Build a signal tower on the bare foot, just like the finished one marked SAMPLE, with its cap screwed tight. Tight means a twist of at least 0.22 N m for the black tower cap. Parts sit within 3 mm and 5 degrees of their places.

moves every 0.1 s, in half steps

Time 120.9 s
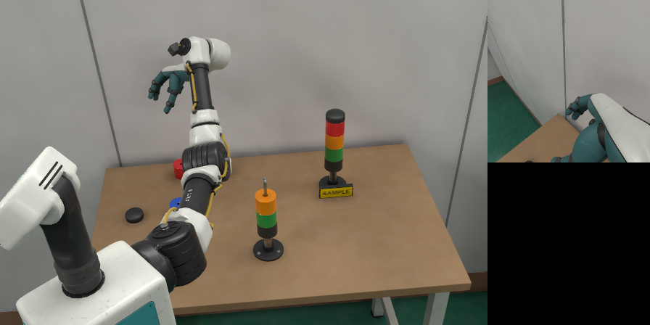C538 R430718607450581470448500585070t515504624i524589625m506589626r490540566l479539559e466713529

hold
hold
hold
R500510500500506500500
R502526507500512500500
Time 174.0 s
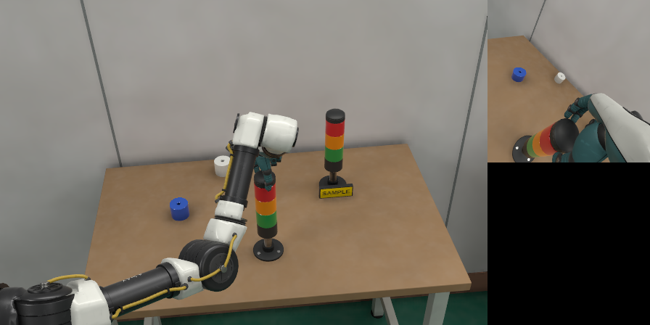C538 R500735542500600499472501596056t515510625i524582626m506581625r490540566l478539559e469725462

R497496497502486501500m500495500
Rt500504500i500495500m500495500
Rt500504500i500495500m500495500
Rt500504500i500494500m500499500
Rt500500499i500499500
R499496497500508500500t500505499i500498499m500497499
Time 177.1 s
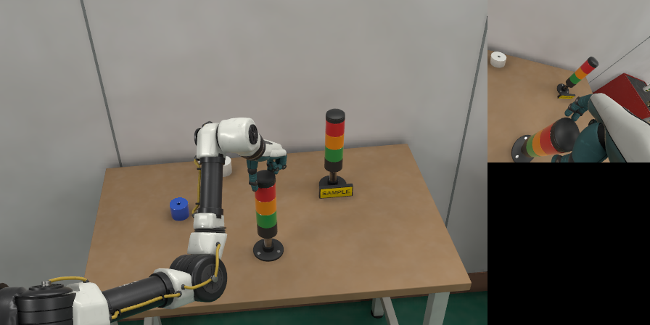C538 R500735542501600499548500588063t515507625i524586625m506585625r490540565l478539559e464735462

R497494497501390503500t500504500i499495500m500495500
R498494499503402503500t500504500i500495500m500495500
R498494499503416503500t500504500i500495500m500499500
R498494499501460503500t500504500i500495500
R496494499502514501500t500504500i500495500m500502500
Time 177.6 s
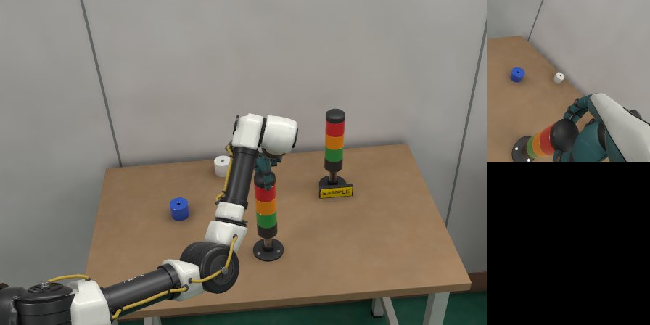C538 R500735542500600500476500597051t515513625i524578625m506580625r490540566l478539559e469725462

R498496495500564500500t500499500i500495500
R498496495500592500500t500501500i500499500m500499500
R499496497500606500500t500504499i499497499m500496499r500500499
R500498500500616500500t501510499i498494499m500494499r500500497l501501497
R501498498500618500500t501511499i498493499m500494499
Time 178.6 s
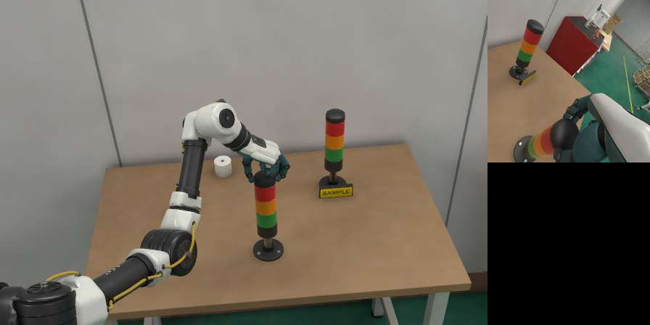C538 R500735542499600501600501506046t516516624i525576625m506578625r490540561l479540555e445731481

R496496494498584499500t500501500i499500500m500499500r500500501l500500501
R496496494498572499500t500498500i500502500m500502500
R496496494498548499500t500496500i500504500m500504500
R496496494498502499500t500492500i500509500m500508500r500500502l501500501
R497498497500458500500i499509500m500508500l501499502
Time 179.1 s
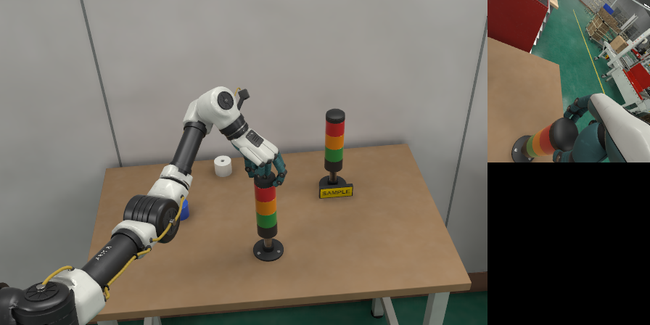C538 R500735542500600500591500459055t515512624i525582625m506583625r490540562l478540556e439717488

R500498496500432500500m500504500r500500502l501499503
R501496496500414500500i499501500r500500502
R499496497500400500500m500499500r500500502l500500502
R497496497500388500500r500500502
R497494497502384501500l500500501
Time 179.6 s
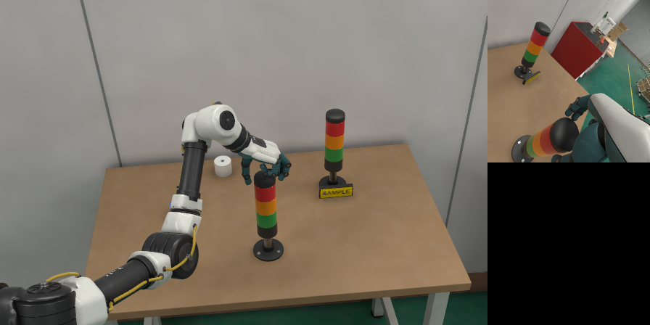C538 R500735542500600499595500532065t515507624i524587625m506587625r490540565l479539559e449735476

R499494497502382501500
R499494497501380503500
R496496499501382503500
R496494499501386503500
R496494499501392503500t500505500i500495500m500495500
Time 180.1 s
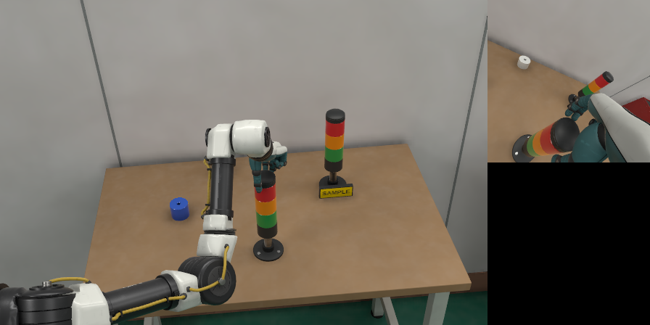C538 R500735542501600499523501597065t515507624i524587625m506587625r490540566l479539559e468732459

R499492497503406503500
R499494497503424503500m500495500
R499494497502454501500t500504500i500495500m500495500
Rt500504500i500495500m500495500
R497496497i500495500m500495500
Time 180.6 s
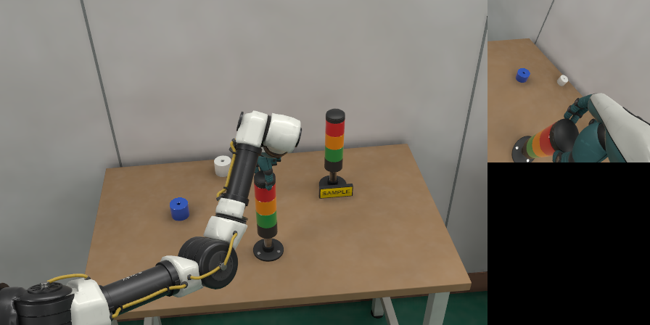C538 R500735542500600500469500595051t515513625i523579626m506579625r490540566l479539559e469724463

Rt500499500i500495500m500495500
Ri500495500m500500499
Rt500503500i500499500m500499500
R498496495500504500500t500508499i500497499m500497499r500500498l500500499
R498496495500524500500t500514499i499495499m500494499r500500497l500500497
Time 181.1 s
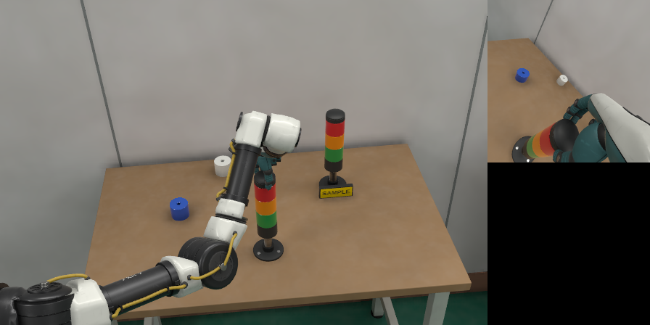C538 R500735542500600500471500596048t515514624i524577625m506578625r490540565l479539559e469724463

R500496496500552500500t501514498i499493499m500492498l501500497
R499496497500580500500t502514498i499491499m500491498r500500497
R499496497500598500500m499490498r500500497l501501498
R499496497500608500500l501500498
R499496497501614498500r500500497l500500498
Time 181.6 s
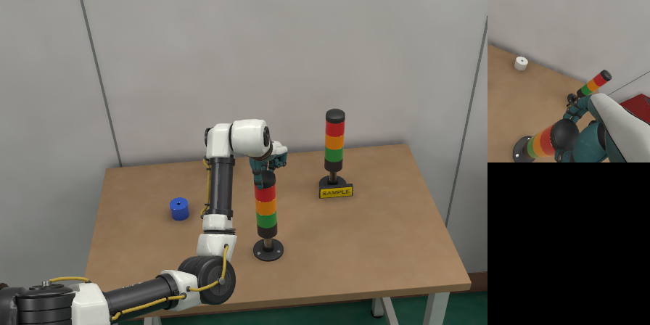C538 R500735542499600500544500590046t513516624i524576625m507578625r490540561l479539555e467733460

R500496496500616500500t504514498r500500497l500500498
R500496496498620499500
R500496494498620499500t508514499r500501498l500501498
R498496493496620499500
R499496491496616499500t512514499r499501498
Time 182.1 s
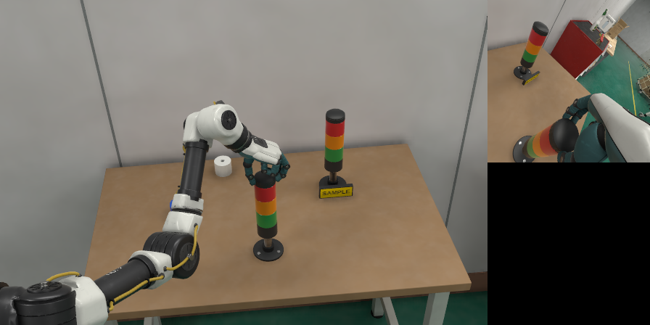C538 R500735542499600501599501511046t509515624i526576626m506577625r491541558l479540552e448733478

R495496496499600497500t514515498r499501499l500501499
R495496496499582497500
R496496499498560499500
R496496499498544499500t513515498i497490498m499492498r500501499l500501499
R496496499500530500500
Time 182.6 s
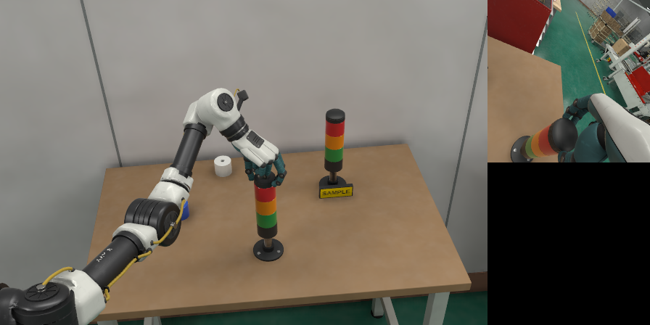C538 R500735541501600499590499457045t508516624i525577626m506575625r490542556l478542551e439718488

R496496500500520500500
R497496503
hold
R497496501502502501500
hold
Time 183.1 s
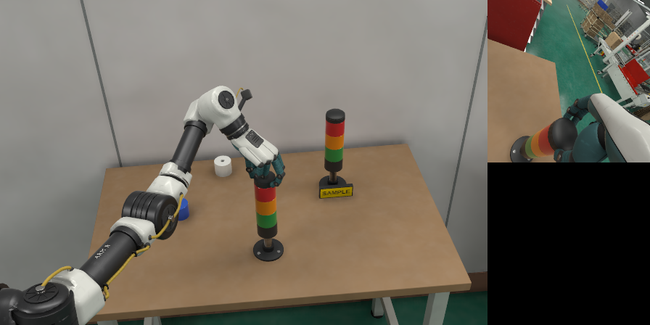C538 R500735541501600499587499451045t515515624i524577625m505575625r490542556l478542551e438714489

Rt508513498i498490498m501495498r500501500
R496496500502498501500t503506500i499496500m500498500
R497496501502494501500t500499500i500501500m500501500r500499500
R497496501502478501500t500497500i500502500m500502500r500499500
R498496499499460502500t500495500i500504500m500504500
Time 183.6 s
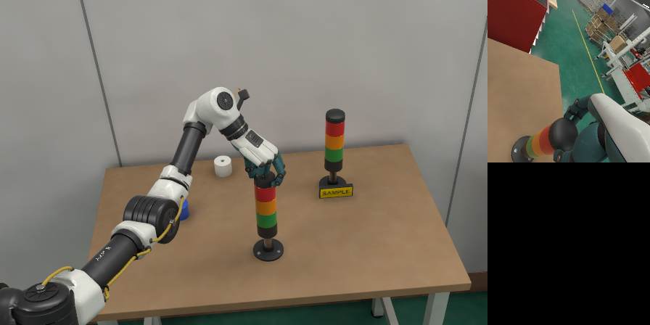C538 R500735542501600500591499459050t515514624i523580626m505578625r490542556l478542551e438716488

R498498499499440502500t500492500i500507500m501508500r500499502l500499501
R498498499500426500500t500504500i500501500m502502500r500499510l501497507
R499498497500424500500i500501500l501497509
R498494495500434500500t500506500i500501500m501500500
R498494495502456501500t500505500m500501500
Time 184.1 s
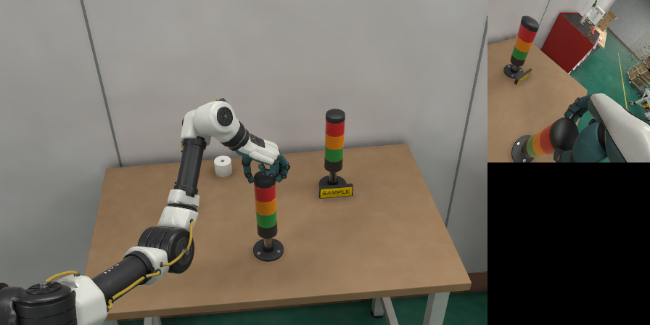C538 R500735542500600499599500515053t515515624i524584626m507582625r490540566l479539559e445732480

R497496497502474501500t500502500i500499500m500499500
Rt500506499i500495499m500496499r500500499l500500499
Rt500511498i500493499m500493499r500500497l501500497
R499496497500508500500t501515497i500492499m500492498
R499496497500514500500r500500497l501501497
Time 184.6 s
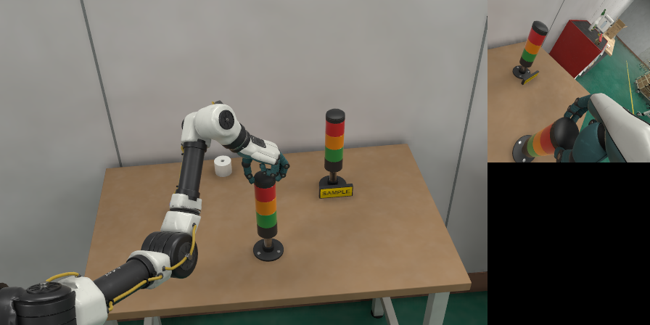C538 R500735542500600500598500519047t515518624i524580625m507580625r490540563l479539557e447733478

R499494497500526500500t501516498i499494500m499491499r500500497l501500497
R499494497500540500500i499494500
R500496496500554500500t504516498r500500497l500500498
R500496496500562500500t507516497r500500497l500500498
R497496497501562498500
